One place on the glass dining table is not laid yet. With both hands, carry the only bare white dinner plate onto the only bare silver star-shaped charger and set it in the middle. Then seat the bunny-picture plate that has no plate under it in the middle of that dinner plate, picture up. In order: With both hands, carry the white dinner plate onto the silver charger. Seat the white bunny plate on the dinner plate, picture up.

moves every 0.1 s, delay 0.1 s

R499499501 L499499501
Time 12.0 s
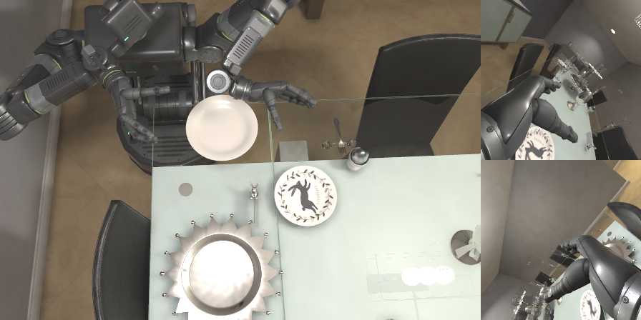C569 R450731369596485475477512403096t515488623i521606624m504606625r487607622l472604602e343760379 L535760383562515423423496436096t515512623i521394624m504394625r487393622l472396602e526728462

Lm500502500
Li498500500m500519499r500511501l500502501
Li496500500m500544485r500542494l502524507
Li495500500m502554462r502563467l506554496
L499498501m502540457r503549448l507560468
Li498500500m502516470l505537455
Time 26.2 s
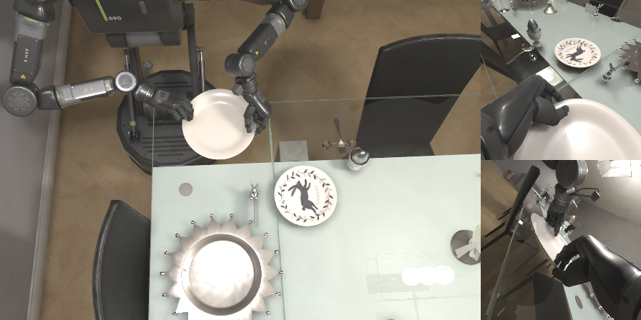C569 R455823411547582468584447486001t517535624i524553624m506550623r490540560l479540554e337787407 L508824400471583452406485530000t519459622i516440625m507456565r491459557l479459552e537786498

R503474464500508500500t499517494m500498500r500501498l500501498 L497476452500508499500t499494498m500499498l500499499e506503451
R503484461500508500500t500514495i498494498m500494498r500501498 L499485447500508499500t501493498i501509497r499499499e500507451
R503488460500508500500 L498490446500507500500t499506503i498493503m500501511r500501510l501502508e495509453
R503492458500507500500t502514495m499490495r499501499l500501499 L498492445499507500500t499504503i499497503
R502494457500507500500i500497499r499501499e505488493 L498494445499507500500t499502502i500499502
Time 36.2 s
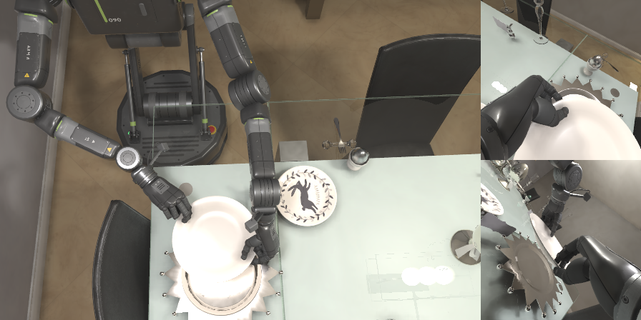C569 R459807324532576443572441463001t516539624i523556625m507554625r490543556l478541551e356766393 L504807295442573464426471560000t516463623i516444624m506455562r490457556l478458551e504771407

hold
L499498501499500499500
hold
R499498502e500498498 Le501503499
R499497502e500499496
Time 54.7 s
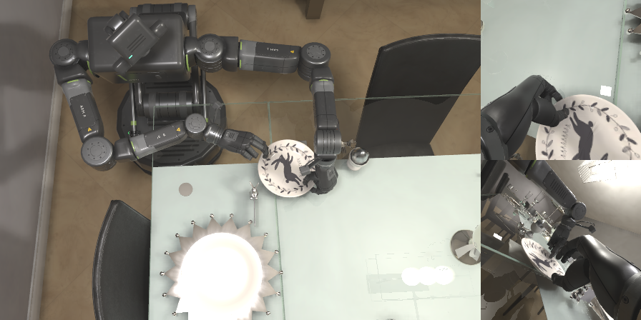C569 R514829381564569466569429486029t515525624i523569625m506569625r490540566l478539559e391812374 L554837358459591510438464570002t516465624i516442625m507455563r490458556l478458551e555799449

L500496498t500501500i499500500
L500497499500499499500t500502500i499498500
L500496499t499508500i499491500m500500502r500500503l500501501
L500493499499498500500t499508500i499489499m500501507r500501504l501502505
L501482501498497501500i499492500m500500505r500501507l500501503
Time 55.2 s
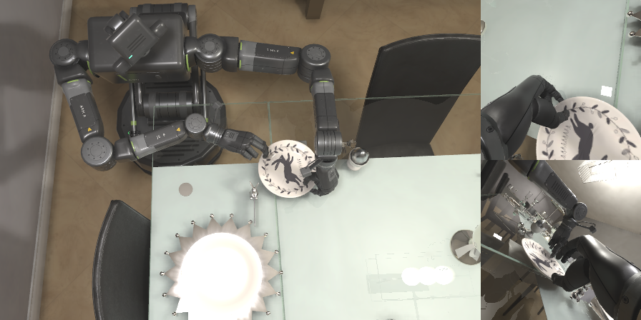C569 R514828381564569466569429486029t515525624i523569625m506569625r490540566l478539559e391812374 L554836357459591510437464569010t516470624i515436625m507455564r490459558l478459552e555799447

R499499500500500501500e502502501 L503473504497494502500t500503500i500498500m500503505l501502503
R499499499500501502500e502503501 L505475508495490503500m500502504r500500504l501502503
R498498499501501503500e502502501 L506486512492485504500r500500502
R499499500501500503500e502498500 L507495514490483505500r500500502l500500502
R499498500501500503500e502495500 L507498515489482505500m499499502
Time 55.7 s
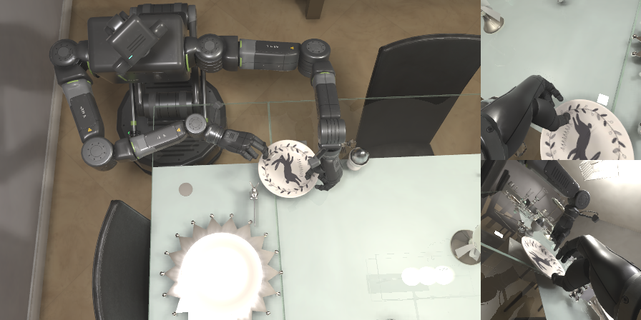C569 R513829380561571466571431485029t515525624i523569625m506569625r490540566l478539559e391812374 L556828359455589495428467561015t515475624i515431625m507458572r490460565l479462558e555798452

R499499499500500503500 L506500515489483504500l500500501
R498498499500500503500 L504500515489483504500l500500501e498500534
R498498500500500502500 L504502515489483503500m500499501e496501533
R499498500500500502500 L503503515489483503500m500499501
R499499500500500502500 L502505514491485502500
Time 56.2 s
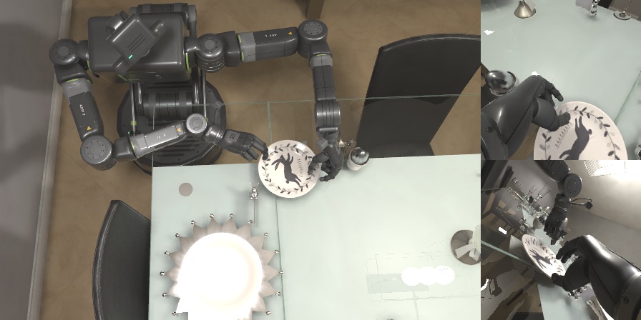C569 R513829380558574466574435484029t515525624i523569625m506569625r490540566l478539559e391809374 L559829365455582465414471543016t515475624i515431625m506457573r490460566l479461559e554797469

R499499500500500502500 L501506511493489501500
L500503506496494501500
hold
L499499501499499500500
hold
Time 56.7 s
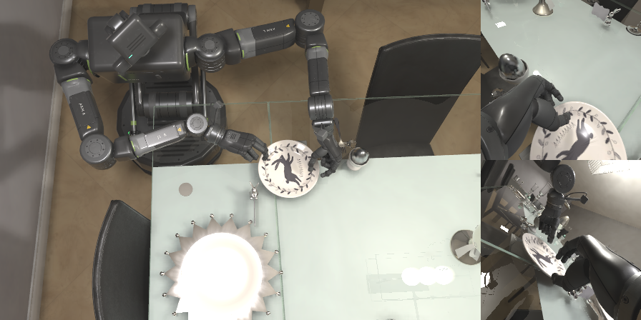C569 R513829379556575466575436484029t515525624i523569625m506569625r490540566l478539559e392808374 L560831368459578453410473534016t515475624i515431625m506457574r490460566l479461559e552797478

hold
hold
R500506501 L499505500
R500513501t500501500i500499500m500499500 L499512500
R500517501t500504500r500500499 L499516500501501500500t500497500i500503500
R500514500t500501500m500498500r499500500 L499514501t500499500i500501500
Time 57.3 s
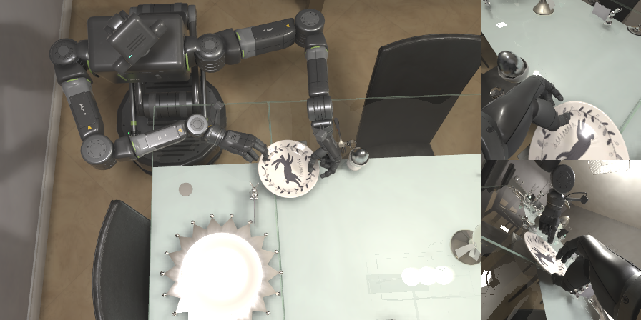C569 R513831380557575466575436484029t515525624i523569625m506569625r490540566l478539559e392810374 L560833368459578452410473533016t515475624i515431625m506457574r490460566l479461559e552796478

R500509500t500501500m500499500r499500500e502513503 L498508501t500499500i500501500
R500505500t500505499i500497500m500497499r500500499l501500499 L497503502t500494499i501506499m500500498r500500498l500499499
R501502500t500504500m500496500r501500500l501500500 L496499501t500498500i500503500m500500501r500500501l500500501
R501501500i500496500 L496499501t500498500i500502500m500500501r500500501l501500500
R502501500t500502501i500496501m500497501r500500501 L496499501t499502501i499499501l501500501
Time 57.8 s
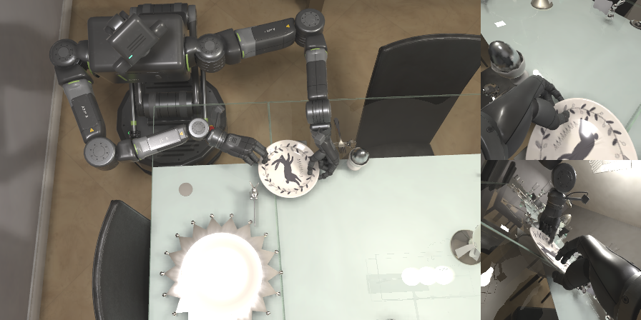C569 R514836379557575466575436484021t515530624i523566625m506565625r490540565l479539559e392815375 L559838368459578453410473534009t516470623i516436625m506457573r490460565l478461559e552796479

R502501500t500502500i500496500m500496500 L496499501t500498501i500503501
R502501500t500503500i500495500m500495500 L496499501t500497500i500504500
R501501500t500504500i500494500m500495500 L497499501i500503499
Rm500495500 L497499502t500492498i501508498m500500498r500500498l500500499
R500499500t500503500i500499500m500495500 Lt499496500i500504500m500499500r500500499l499500500
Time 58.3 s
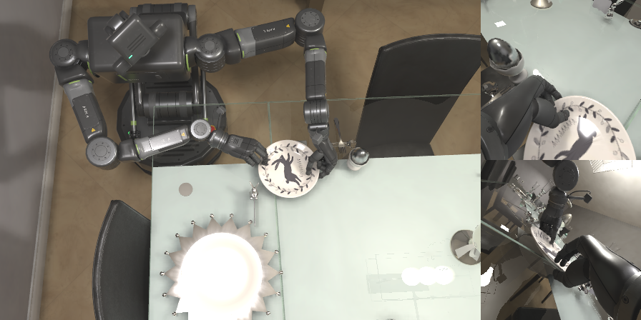C569 R515837379556575466575436484010t515534624i523559626m506559625r490540566l479539559e393816376 L558838368459578453410473534006t515468624i516438625m506457574r490460566l479461560e552796479

Rt500504500m500495500 Li499498501m500500501r500500501l500500501
Rt500504500m500500499 Lt500499500i500503499m500500501r500500501l501500500
R500500501t500504500m500501499 Lt501493497i502511496m500500497r500500498l501500498
Rt500503499i500497499m500496499 Lt501487495i503517494m500500497
Rt501509497i499493498m499492498r500500497l500500498 Lm500500497r500500497l500500497
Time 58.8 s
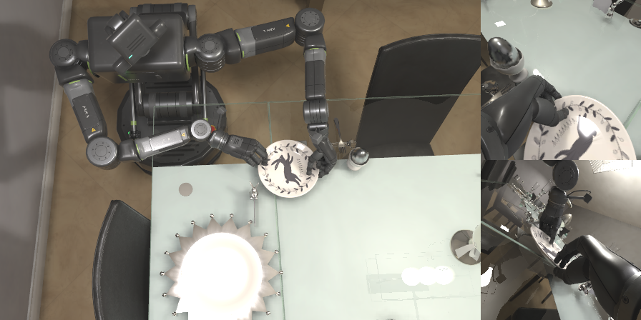C569 R515837379557575466575436484004t515538625i523558626m506557625r490540566l479539559e393816376 L558838368459578453410473534001t516464624i516440625m506456573r490460566l479461559e552796479

R499494501t501515494i499491497m499489496 L498493500t500487495m500500497r500500497
R499485500r500500497l501500497 L499484500m500500497r500500497l501500497
R498470499t502517493r500500497 L499470499m500500497r500500497
R497458498t502518493r500500497l501500498e501467495 L498457498m500500497r500500497l501499498
R495452497500501500500t501517493r500500497l500500498e500462495 L496452495m500500497l500500498
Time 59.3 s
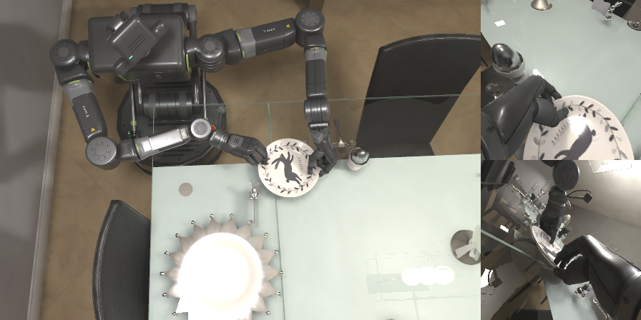C569 R516833378557575466575436484002t515538624i524555625m506554625r490540562l479539556e393813375 L558833368458578453410472534000t516463623i516443624m506456569r490460561l479461555e552796478

R493453494500502501500e498463497 L494453490499502499500m500500497r500499497l500500498
R492459492501503501500t501517494r500501497l500500498e497465498 L492459487
R492469492500503500500e496466499 L492469487500503499500m500500497l500499499
R494481494r500501498l500501498e497473500 L493481491
Re499484501 L496490495m500499498r499499499l500499499
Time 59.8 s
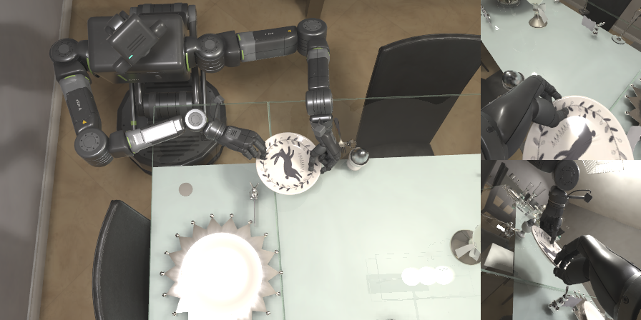C569 R513813375556575464575436482002t516538624i524555625m506554625r490541558l479540553e392796373 L555814363458578454411473536000t516464623i516443624m507456564r491459557l479460552e554797469

R498496500t501517493r499501498
Rl500501499 L499498501
Lr500498499l500499499
R498497500500501501500r500502499l500501499 L499497500
R495492496500502501500 L495492493499502499500
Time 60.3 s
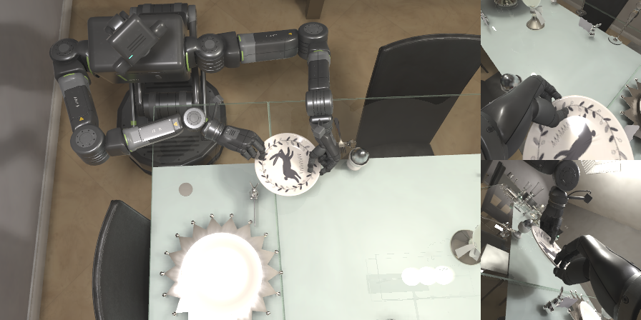C569 R512811374556575464574436482002t516538624i524555625m506554625r490542556l478541551e391792373 L554812362457578455411473537000t516464623i516443624m507455562r490457556l478459551e554797467

R491486490500504501500 L489485483499504499500
R484482480501506500500 L482482471499506499500
R479482473501507500500 L476482462500507499500
R476486468500508500500 L472486455500508499500
R475489465500508501500e482492496 L470489452500508499500
